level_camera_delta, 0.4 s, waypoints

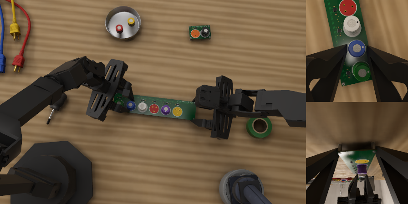R 110 831 180, -64 76 9, -13 1 -99, 49. L -66 822 196, 45 88 -17, -38 1 -93, 26. Camera 849, 0 97 24, 100 0 0

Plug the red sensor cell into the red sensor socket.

R500500500500500500490 L498466502499500500500
